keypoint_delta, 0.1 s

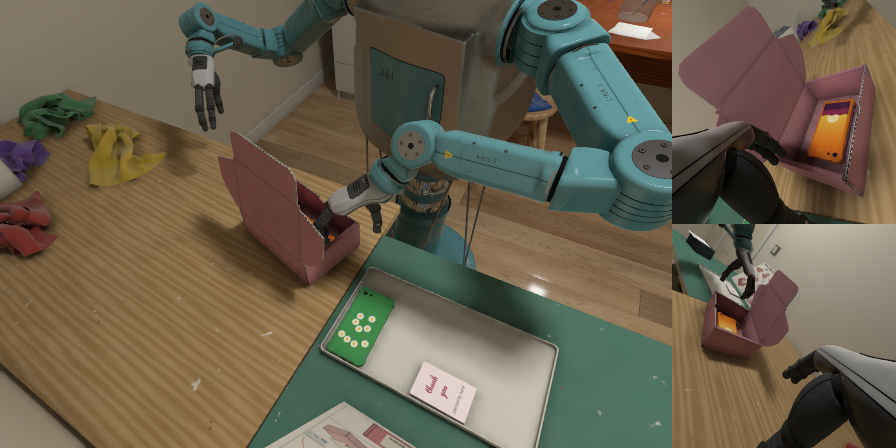R -326 511 815, 2 97 -26, 5 -26 -96, 96, tips 15 -12 123, 21 102 126, 4 106 125. L -7 553 469, -1 100 -1, 99 1 14, 82, tips 15 2 124, 21 -95 125, 4 -95 125. Base. Camera 664, -5 75 66, 100 6 0

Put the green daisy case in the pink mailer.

R500500500499501500499501500t500501500i500504499m500500500 L504509466497500484504500517t500500500i500500500m500501500 B500500500
